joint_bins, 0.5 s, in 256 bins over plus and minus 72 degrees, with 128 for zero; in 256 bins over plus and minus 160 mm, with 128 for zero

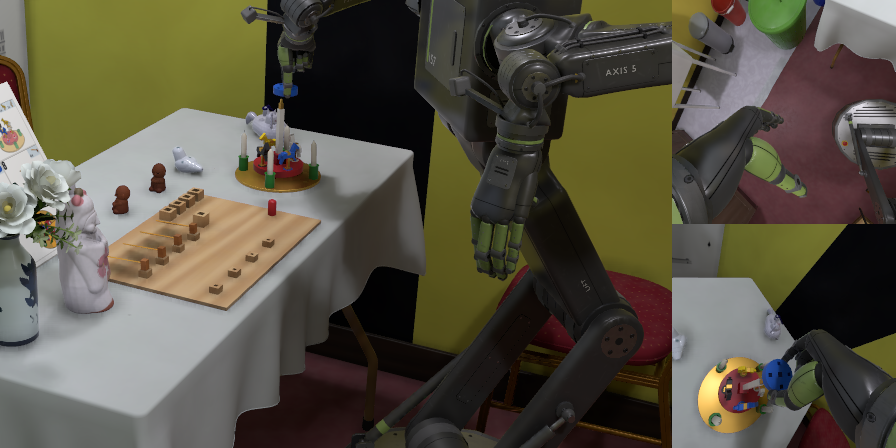R joints 102 105 -117 130 -133 102 -54, 243 -523 939, 1 -1 -100, -15 -99 1, 31, tips 15 12 125, 15 72 125, 7 44 63, -10 43 56, -22 41 51. L joints 65 132 -69 137 101 -77 41, 140 429 1030, -46 -32 -83, -68 -47 56, 96, tips 15 12 123, 21 -106 124, 4 -106 125, -13 -107 122, -28 -104 102. Torso joints 452. Base. Camera 721 1685 1635, -24 -88 -41, -97 24 6

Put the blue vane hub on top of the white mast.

127 123 126 128 128 128 133 43 128 128 128 128 128 128 128 128 128 128 128 128 128 128 128 128 128 128 128 128 128 128 255 128 128 128 128 128 128 128 128 128 128 128 128 128 128 128 128 128 128 128
